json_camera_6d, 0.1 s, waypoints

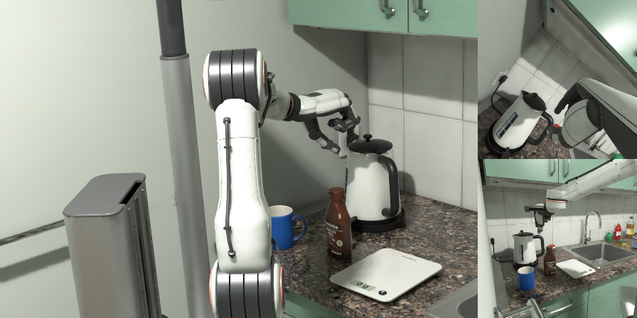R 254 -49 1805, 51 69 51, 68 -69 25, 18, tips 22 39 176, 22 95 178, 9 62 105, -14 57 94, -31 55 84. Camera 793, -8 -95 -30
{"arm": {"position": [0.254, -0.049, 1.805], "rotation": [-0.521, -0.217, 0.825, 0.682, -0.688, 0.250], "gripper": 0.018, "thumb": [0.022, 0.039, 0.176], "index": [0.022, 0.095, 0.178], "middle": [0.009, 0.062, 0.105], "ring": [-0.014, 0.057, 0.094], "little": [-0.031, 0.055, 0.084]}}

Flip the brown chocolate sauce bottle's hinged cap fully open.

{"arm": {"position": [0.228, -0.014, 1.771], "rotation": [-0.511, -0.221, 0.831, 0.672, -0.705, 0.225], "gripper": 0.020, "thumb": [0.022, 0.037, 0.177], "index": [0.022, 0.096, 0.178], "middle": [0.009, 0.062, 0.106], "ring": [-0.014, 0.057, 0.094], "little": [-0.030, 0.055, 0.085]}}
